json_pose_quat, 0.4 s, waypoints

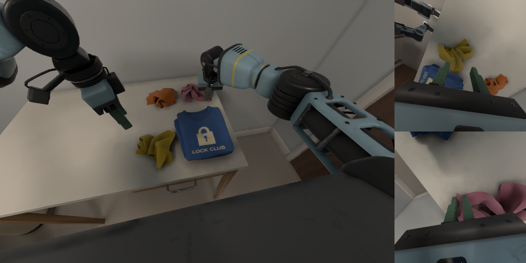R 704 -177 834, 13 -3 -99, 15 99 -1, 12. L 471 137 1007, -1 -9 -100, 94 35 -4, 49. Base. Head -11 54. Camera 192 -14 1281, 57 -12 -81, -20 -98 0
{"right": {"position": [0.704, -0.177, 0.834], "rotation": [0.066, 0.073, 0.995, -0.008], "gripper": 0.012}, "left": {"position": [0.471, 0.137, 1.007], "rotation": [0.022, 0.569, 0.821, -0.042], "gripper": 0.049}, "base": [0.000, 0.000, 0.000], "head": [-0.200, 0.948]}

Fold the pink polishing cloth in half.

{"right": {"position": [0.704, -0.173, 0.830], "rotation": [0.067, 0.072, 0.995, -0.008], "gripper": 0.003}, "left": {"position": [0.472, 0.137, 1.007]}}
